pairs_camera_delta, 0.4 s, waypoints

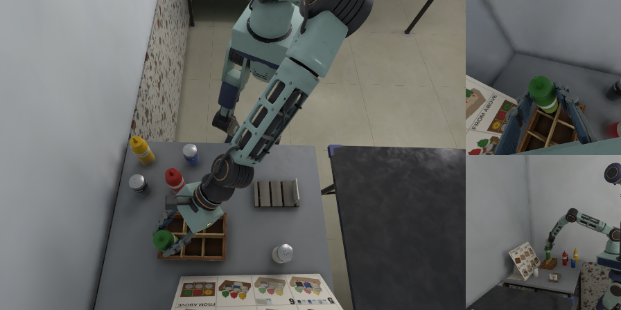R -172 214 662, -61 64 46, -56 -76 32, 49. Base. Camera 872, 3 -42 -91

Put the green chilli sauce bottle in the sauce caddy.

position x=-1 y=+17 z=+38 rotation rx=+0.0 ry=-0.1 rz=+0.0 grip=-8 | base forward=+0 left=+0 turn_left=+0.0
